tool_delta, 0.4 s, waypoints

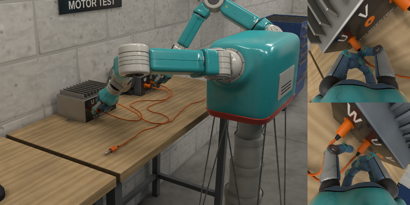R 23 550 1826, -46 84 28, 52 0 86, 34, tips 0 -25 119, -12 0 96, 0 22 123, 17 0 76. L -221 547 1430, -51 80 33, 54 -1 84, 21, tips 0 5 110, -12 0 96, 0 -29 123, 17 0 76. Base. Camera 600, 0 34 94, 100 -1 0

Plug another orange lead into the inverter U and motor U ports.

R500501499500499500501t500501501i494500488m500502500r500500503 L500502500500500500510t500512512i494500488m500500500r500500503 B500500500
